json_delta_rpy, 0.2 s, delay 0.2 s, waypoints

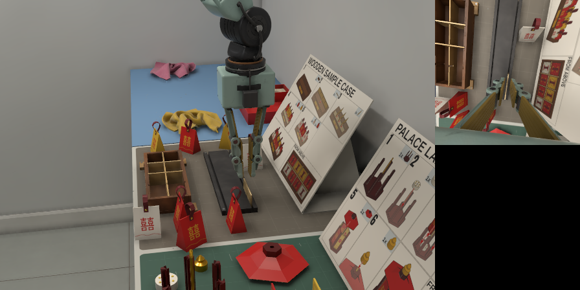R 870 365 82, 0 1 -100, 100 0 0, 16. Camera 644 -803 651, 12 91 -40, 99 -15 -3

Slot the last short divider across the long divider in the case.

{"arm": {"position": {"x": -0.8, "y": -0.2, "z": -24.0}, "rotation": {"roll": 0.0, "pitch": -0.1, "yaw": -0.1}}}
